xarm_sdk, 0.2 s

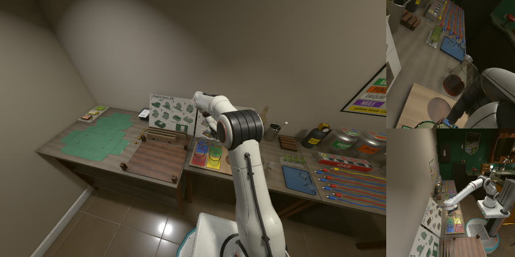R 631 154 174, 0 0 -100, -26 -97 0, 20, tips 21 39 176, 21 94 178, 9 64 89, -14 61 79, -31 60 72. Base. Camera 22 177 816, 70 17 -69, 24 -97 0
arm.set_servo_cartesian([631.3, 154.3, 174.1, 179.9, 0.2, -15.1])
arm.set_gripper_position(122)
arm.move_thumb(20.9, 38.5, 176.3)
arm.move_index(21.4, 94.5, 178.0)
arm.move_middle(9.3, 64.2, 89.3)
arm.move_ring(-14.1, 61.0, 79.2)
arm.move_little(-31.3, 59.5, 71.9)
base.move(0.0, 0.0, 0.0)

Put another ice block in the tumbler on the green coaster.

arm.set_servo_cartesian([631.2, 152.0, 174.1, 179.9, 0.2, -15.2])
arm.set_gripper_position(25)
arm.move_thumb(21.7, 51.4, 173.4)
arm.move_index(22.9, 82.5, 175.1)
arm.move_middle(9.3, 64.3, 89.4)
arm.move_ring(-14.3, 61.4, 78.9)
arm.move_little(-30.4, 58.7, 72.7)
base.move(0.0, -0.1, 0.0)
